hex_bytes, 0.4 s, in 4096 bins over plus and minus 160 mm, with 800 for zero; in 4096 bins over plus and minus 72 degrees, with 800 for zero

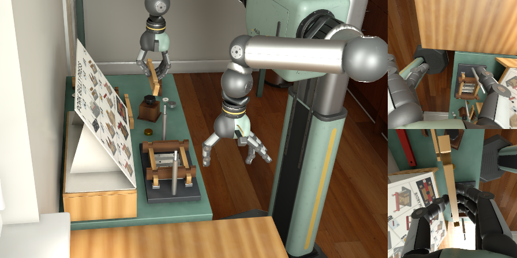R -83 819 1569, -4 100 0, 99 4 14, 9, tips 0 -13 144, 23 12 146, 0 13 147, -23 15 146. L 142 854 1163, 0 100 0, -99 0 -17, 96, tips 0 58 145, 23 -102 129, 0 -56 147, -23 -102 129. Base. Camera 1078, 3 55 84, 100 -6 0

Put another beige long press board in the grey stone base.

3527B875475A80C80FFFF8008008008008008008008008008008008008048008028008008003BD800800800800800800800800800800800800800800800
